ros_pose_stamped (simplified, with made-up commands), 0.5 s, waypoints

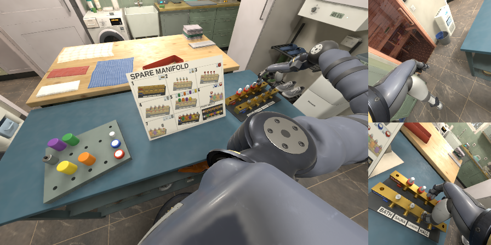R 183 -737 136, 0 -1 -100, 97 -23 0, 49, tips 15 15 125, 24 79 126, 7 79 126, -10 40 66, -21 39 59. L 297 558 239, 0 0 -100, -88 -48 0, 96, tips 15 12 123, 21 -106 124, 4 -106 125, -12 -107 122, -28 -104 102. Base. Head -45 52. Camera 102 -53 525, 43 -43 -79, -71 -70 0
right_pose: {position: {x: 0.1833, y: -0.7368, z: 0.1362}, orientation: {x: 0.784, y: 0.621, z: -0.003, w: 0.004}}
right_gripper: {position: 0.0489}
right_thumb: {thumb_x: 0.0148, thumb_y: 0.0151, thumb_z: 0.1247}
right_index: {index_x: 0.0240, index_y: 0.0789, index_z: 0.1256}
right_middle: {middle_x: 0.0066, middle_y: 0.0791, middle_z: 0.1257}
right_ring: {ring_x: -0.0098, ring_y: 0.0402, ring_z: 0.0659}
right_little: {little_x: -0.0214, little_y: 0.0392, little_z: 0.0594}
left_pose: {position: {x: 0.2967, y: 0.5579, z: 0.2392}, orientation: {x: -0.861, y: 0.508, z: 0.000, w: 0.002}}
left_gripper: {position: 0.0960}
left_thumb: {thumb_x: 0.0151, thumb_y: 0.0120, thumb_z: 0.1231}
left_index: {index_x: 0.0211, index_y: -0.1057, index_z: 0.1242}
left_middle: {middle_x: 0.0040, middle_y: -0.1062, middle_z: 0.1253}
left_ring: {ring_x: -0.0125, ring_y: -0.1069, ring_z: 0.1215}
left_little: {little_x: -0.0281, little_y: -0.1044, little_z: 0.1022}
base: {forward: 0.0000, left: 0.0000, turn_left: 0.000}
head: {pan: -0.791, tilt: 0.916}

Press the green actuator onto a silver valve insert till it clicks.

right_pose: {position: {x: 0.2537, y: -0.5507, z: 0.1793}, orientation: {x: 0.660, y: 0.751, z: 0.002, w: -0.002}}
right_gripper: {position: 0.0500}
right_thumb: {thumb_x: 0.0149, thumb_y: 0.0143, thumb_z: 0.1247}
right_index: {index_x: 0.0241, index_y: 0.0793, index_z: 0.1259}
right_middle: {middle_x: 0.0067, middle_y: 0.0796, middle_z: 0.1257}
right_ring: {ring_x: -0.0099, ring_y: 0.0406, ring_z: 0.0660}
right_little: {little_x: -0.0213, little_y: 0.0386, little_z: 0.0599}
left_pose: {position: {x: 0.2969, y: 0.5576, z: 0.2391}, orientation: {x: -0.861, y: 0.508, z: 0.000, w: 0.001}}
